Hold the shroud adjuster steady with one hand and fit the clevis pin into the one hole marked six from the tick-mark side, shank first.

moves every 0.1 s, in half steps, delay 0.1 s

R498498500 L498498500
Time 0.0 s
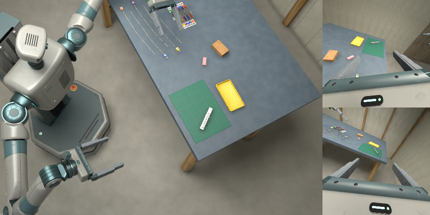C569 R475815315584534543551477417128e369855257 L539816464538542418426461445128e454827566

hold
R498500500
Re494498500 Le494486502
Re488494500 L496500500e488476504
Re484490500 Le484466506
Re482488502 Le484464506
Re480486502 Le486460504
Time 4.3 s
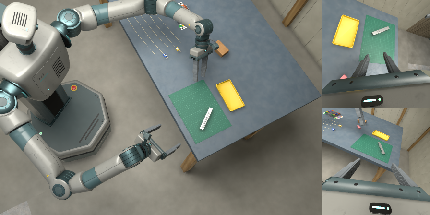C569 R540841341561561550568491427119e427836288 L576848411502586449430465438044e516814497

R598552553496496514496 L515546396548502506489
R592554553496496514500 L509542404548500504500
R584554549496496514500 L503538414548500500494
R568552543496496512500 L499532428544498498500
R554546538496498508500 L494526442538496496496
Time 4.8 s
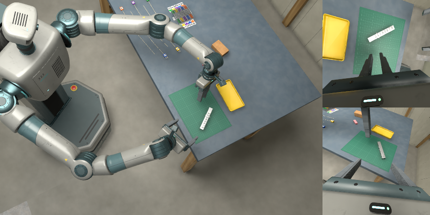C569 R561853352551569552572498431115e446829310 L579858390497598482430485430026e520807458

R536538530496500506500 L492516458530496496500
R524528522496500504500 L490508472522496494500
R512516512 L492500484512498496500
hold
R498500500
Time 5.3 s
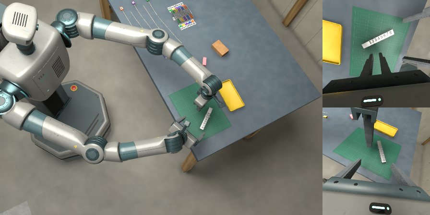C569 R568860358547572551573500432115e452825320 L578862382500600500432500427022e518804443

hold
hold
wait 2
R494494500 L492496500
R492494500
L492496500
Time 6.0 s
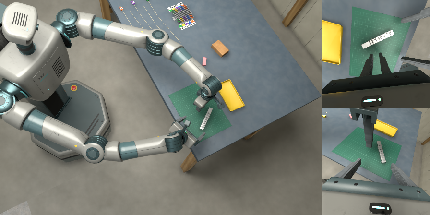C569 R568860358548572550573500432115e452825320 L577861382500600500432500427022e518804444

hold
hold
R502504508
R508510518
R512518528502500500500
R512522528
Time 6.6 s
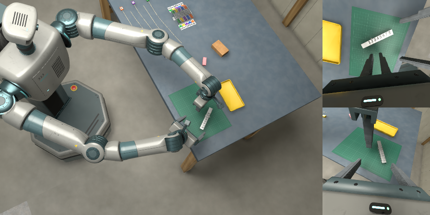C569 R569861359548572551573500432115e453825323 L577861382500600500432500427022e518805444

R508526522
R506524516500500500500
R502520508
R500512506
hold
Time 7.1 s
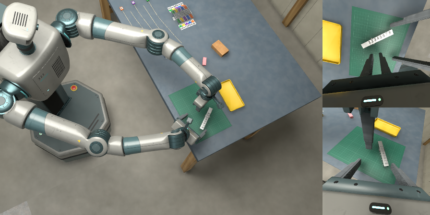C569 R572867363547572551573501432115e455826328 L577861382500600500432500427022e518804444

hold
R494498498
R494498498500500500485
hold
hold
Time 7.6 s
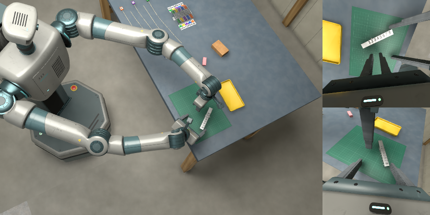C569 R572868364547572551573501432100e455826328 L577861382500600500432500427022e518804444

hold
R494496498500500500481
R492496496
R490498494500500500479
R488498494
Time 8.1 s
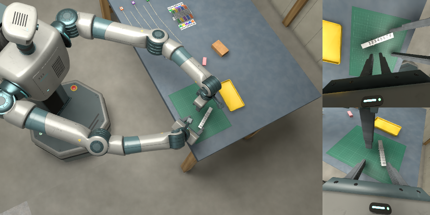C569 R572868363547572551573501432060e455826327 L577861382500600500432500427022e518804444

R490498496500500500482
R490496496
hold
hold
hold
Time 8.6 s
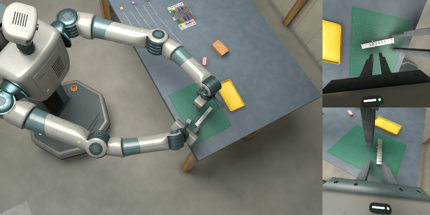C569 R571868362547572551573501432042e454827326 L577861382500600500432500427022e518804444

R496496500500500500488
hold
R494496500
hold
R494498498
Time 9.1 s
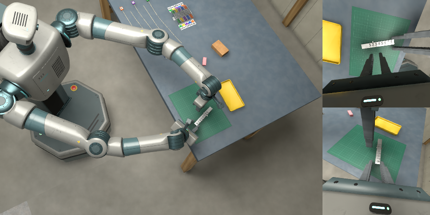C569 R571868362547572551573501432030e454827326 L577861382500600500432500427022e518804444

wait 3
R498498498500500498500
R502498498
R502500498
R502498500500500498500
hold
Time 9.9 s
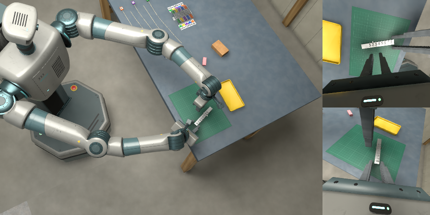C569 R572868362547572551573500432030e454826327 L577861382500600500432500427022e518804444

hold
hold
R494498500500500500470
hold
hold
hold
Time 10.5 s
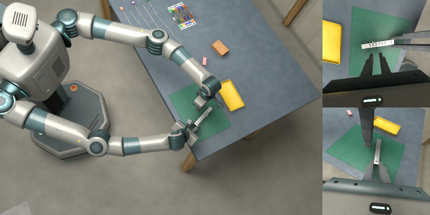C569 R572868362548572551573500432020e454826327 L577861382500600500432500427022e518804444

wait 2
R492496500
R490496502500498500500 L496498502
R486496504500496500500 L496506502
R484496504 L496516504502498500500
R484496504500496500500 L498528504502496500500
R488498502500496500500 L500532500
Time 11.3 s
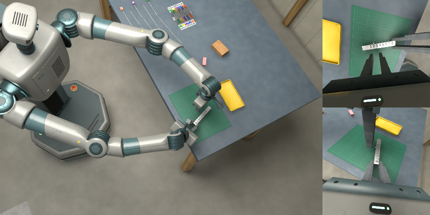C569 R570868363547572552575500433020e454828325 L577864383500600500432500426022e518806444

R490498502 L500530498500496498500
L500524496
L500516498
L500510498500498500500
hold
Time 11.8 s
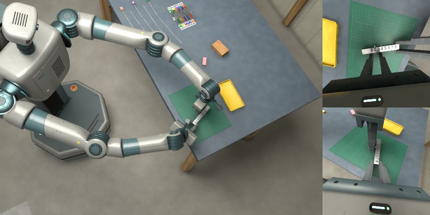C569 R570868363546572552575500434020e453828325 L578870382500600500434500425022e518809443

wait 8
R494498500
hold
hold
L496496498500500500495
L498496494498502500492
L500498494
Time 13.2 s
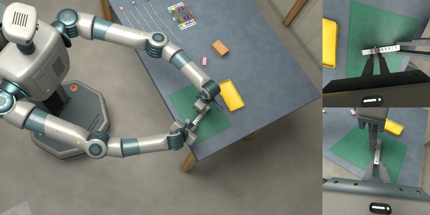C569 R570868363546572552575500434020e453828325 L578870382500600500434500425014e518809442

L500498496
hold
hold
hold
L496498500500498498486
hold
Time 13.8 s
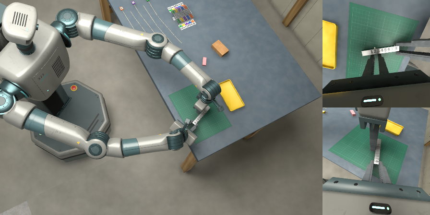C569 R570868363546572552575500434020e453828325 L579870381500600500434500425011e518809441

hold
hold
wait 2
L494498502
L490498504
L486498508
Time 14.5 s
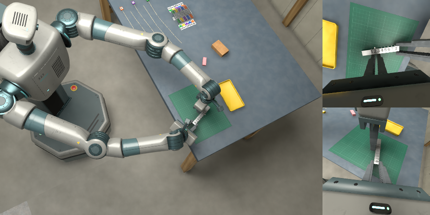C569 R570868363546572552575500434020e453828325 L579870381501600500434500425009e518809443

L482498512
L480498514
L478496514
L480496514
L480496514
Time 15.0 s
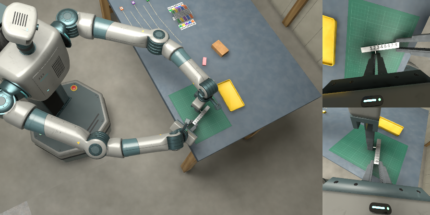C569 R570868363546572553575500434020e453828325 L575870384501600500434500425009e519810450

L476498506
L472498498
L468498484
L464498474
L464498468
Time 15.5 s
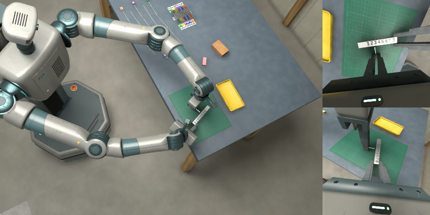C569 R570868363546572553575500434020e453828325 L570870384501600500434500425009e520811453

L468498466
L474496470
L482498476
L490498486
L496498492
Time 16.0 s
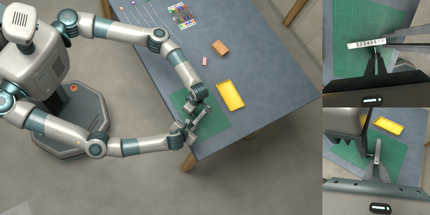C569 R570868363546572553575500434020e453828325 L565870378500600500434500425009e519811450

hold
L500496498
hold
hold
hold
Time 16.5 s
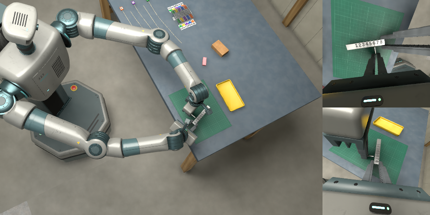C569 R570868363546572553575500434020e453828325 L565870377500600500434500425009e519811449

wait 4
L498498498500502500500
L498498496498504498500
L498498496
L498498498
L500498498
L500498496
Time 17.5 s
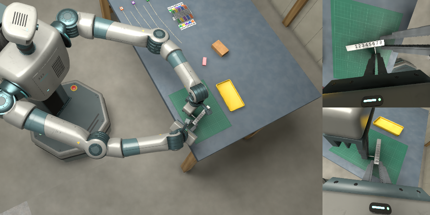C569 R570868363546572553575500434020e453828325 L566870377501600499433500426009e519811449

L502498496
L502498496
L502498496
L500498496
hold
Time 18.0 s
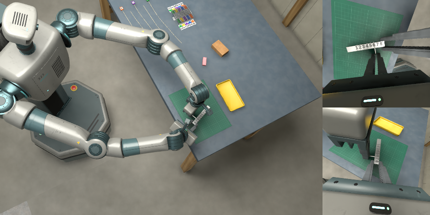C569 R570868363546572552575500434020e453828325 L567870376501600499433500426009e519811448

hold
hold
L500496496
L504496494
L506496492
L506496492
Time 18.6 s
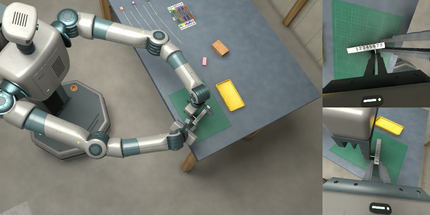C569 R570868363546572552575500434020e453828325 L568870375501600499433500426009e519811446

L506498492
L506498492
L506498492
L504496492
L504496494
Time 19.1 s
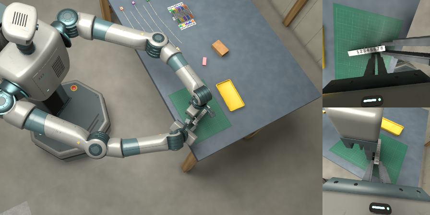C569 R570868363546572552575500434020e453828325 L570870373501600499433500426009e518810443

L504496494502498500500
L504496494
L502496494502498500500
hold
hold
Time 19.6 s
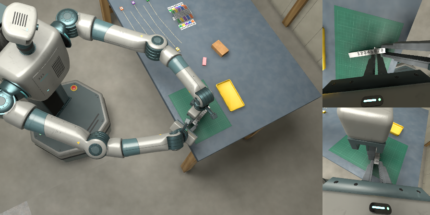C569 R570868363546572552575500434020e453828325 L571870372500600500434500425009e517809439

L500498498
hold
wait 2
L498498498500500498510
L498498498500500498506
hold
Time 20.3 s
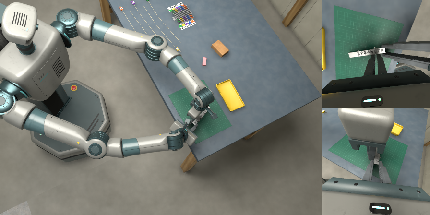C569 R570868363546572552575500434020e453828325 L571870372501600500434501425018e517809438

hold
L498498502
L494498504
R494498502500498500520 L492496508
L494492510
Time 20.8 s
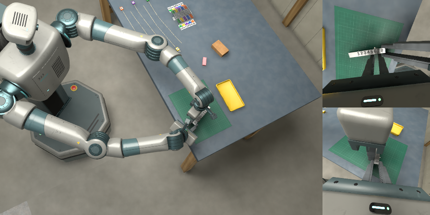C569 R570868363546572552575500434031e453828325 L570870372501600500434501425015e517809440

L500486514
L504480516
R494490496500500500503 L510468520496500494510
R492482494 L518456522490500484500
R486468488500500498507 L524444524484500474512
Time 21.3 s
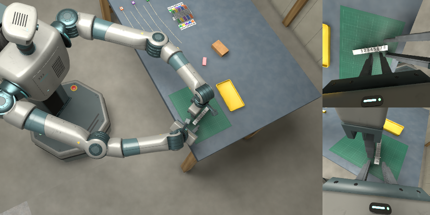C569 R570867363545572552576500435043e453827325 L573865376505600498434501425025e519808446

R480450484 L524436522480500468500
R476436476500500500509 L520432518480500466511
R472424472 L518428512478500464500
R472422470502500500508 L514430508480500466508
R470426470 L510438506482500470500
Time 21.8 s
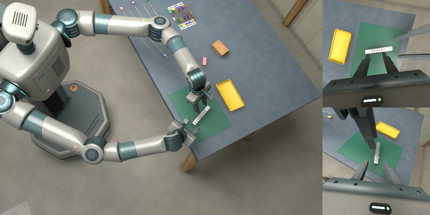C569 R565854358546572552575499434067e450824317 L578851380530594483435507425056e521805467

R474434476502500500503 L506448502486500476504
R480450480 L504460502488500482500
R486466488 L502472500492500488500
hold
R494490496
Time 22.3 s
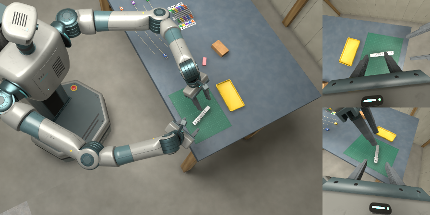C569 R562844354546572553575500434070e449820312 L579843380542587475436509424060e521804474

hold
hold
R496498500
hold
hold
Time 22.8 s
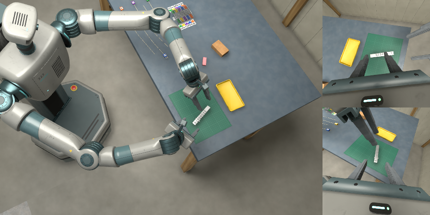C569 R562844354546572553575500434070e449819312 L579843380542587475436509424060e521804474

hold
hold
hold
hold
hold
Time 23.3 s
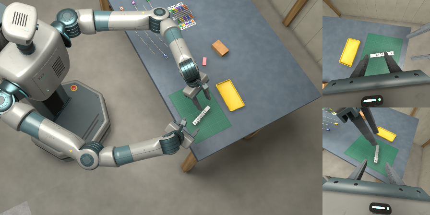C569 R562844354546572553575500434070e449819312 L579843380542587475436509424060e521804474

done
